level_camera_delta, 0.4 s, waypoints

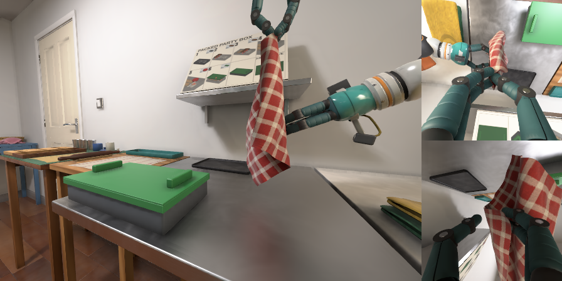R 180 -6 345, -72 38 58, -63 0 -78, 34, tips 0 -26 145, 12 25 146, -12 25 147. L 139 -213 315, 9 99 7, -92 6 38, 0, tips 0 8 146, 12 -4 147, -12 -4 147. Base. Head 24 4. Camera 159, 0 7 100, 100 0 0

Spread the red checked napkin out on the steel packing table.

R494494509500500500501t500500500i500500500m500500500 L500500500t500488495i500510496m500510495 B500500500
